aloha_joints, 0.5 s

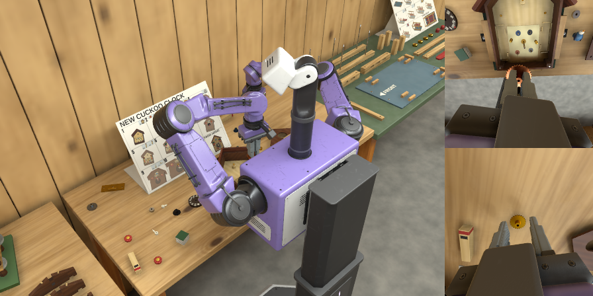R joints 106 40 54 64 87 88 -129, 621 -346 896, 0 0 -100, -87 -50 0, 38. L joints 139 11 73 116 -24 -81 100, 294 -42 1033, 0 0 -100, -21 -98 0, 11. Torso joints 721. Base. Camera -563 742 2031, 61 -46 -64, -63 -77 -5
[2.422, 0.194, 1.277, 2.033, -0.412, -1.406, 1.748, 0.11, 1.855, 0.696, 0.947, 1.116, 1.522, 1.533, -2.249, 0.40, 0.721, 0.000, 0.000, 0.000]

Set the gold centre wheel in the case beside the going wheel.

[2.328, 0.138, 1.191, 2.091, -0.620, -1.231, 1.768, 0.00, 1.856, 0.698, 0.947, 1.119, 1.521, 1.532, -2.248, 0.40, 0.721, 0.000, 0.000, 0.000]
